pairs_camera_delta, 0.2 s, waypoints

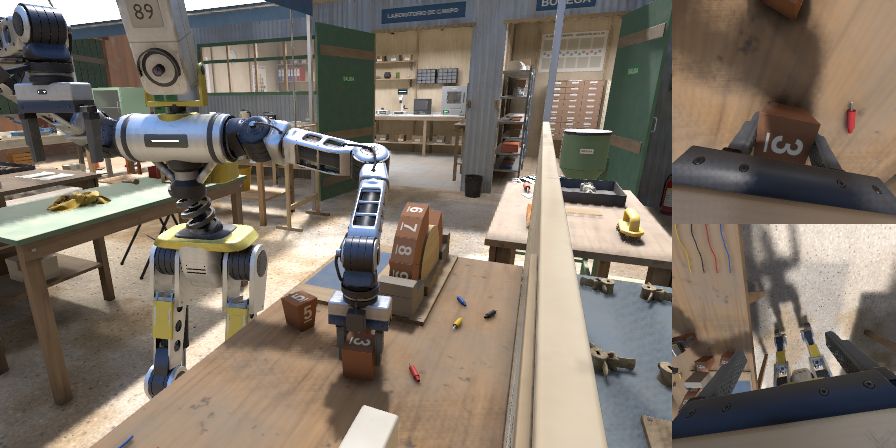R -476 -122 745, 1 96 30, -98 -5 19, 110. L 46 252 807, 2 95 30, 96 6 -26, 58. Base. Camera 507, -1 -96 -30

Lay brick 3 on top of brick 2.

R: position x=+0 y=+0 z=+0 | L: position x=-1 y=-67 z=-21 rotation rx=-0.2 ry=+0.1 rz=+0.1 grip=-10 | base forward=-1 left=+0 turn_left=+0.0
